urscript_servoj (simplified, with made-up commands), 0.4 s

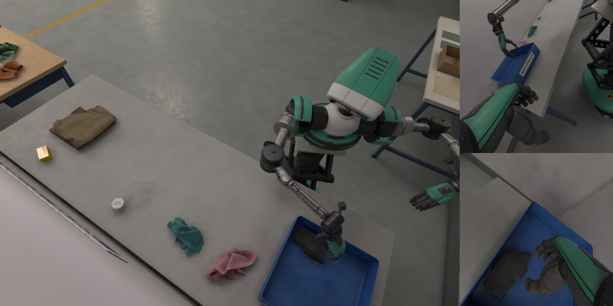R joints 99 28 -87 72 97 -73 -16, 589 -75 157, -13 -21 -97, 49 83 -25, 51, tips 15 14 124, 21 80 125, 4 80 125, -13 80 122, -28 81 109. L joints 123 107 -104 114 119 -82 -57, 349 391 182, 1 0 -100, -39 92 0, 67, tips 15 -5 124, 21 -88 125, 4 -88 125, -13 -88 121, -27 -89 109. Torso joints 240. Base. Camera 877 -496 1161, -57 -1 -82, -9 99 5
right: servoj([1.7320, 0.4914, -1.5162, 1.2527, 1.6859, -1.2666, -0.2853])
right: rq_move(120)
right: set_thumb([0.015, 0.014, 0.124])
right: set_index([0.021, 0.080, 0.125])
right: set_middle([0.004, 0.080, 0.125])
right: set_ring([-0.013, 0.080, 0.122])
right: set_little([-0.028, 0.081, 0.109])
left: servoj([2.1476, 1.8664, -1.8133, 1.9968, 2.0752, -1.4321, -1.0028])
left: rq_move(76)
left: set_thumb([0.015, -0.005, 0.124])
left: set_index([0.021, -0.088, 0.125])
left: set_middle([0.004, -0.088, 0.125])
left: set_ring([-0.013, -0.088, 0.121])
left: set_little([-0.027, -0.089, 0.109])
set_torso([0.240])
set_base([0.000, 0.000, 0.0000])

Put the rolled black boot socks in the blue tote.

right: servoj([1.6699, 0.5131, -1.5248, 1.3320, 1.6514, -1.2064, -0.2939])
right: rq_move(151)
right: set_thumb([0.015, 0.023, 0.123])
right: set_index([0.021, 0.073, 0.124])
right: set_middle([0.004, 0.076, 0.124])
right: set_ring([-0.013, 0.074, 0.122])
right: set_little([-0.028, 0.075, 0.109])
left: set_index([0.021, -0.087, 0.125])
left: set_little([-0.027, -0.091, 0.109])
set_base([0.000, 0.000, 0.0003])
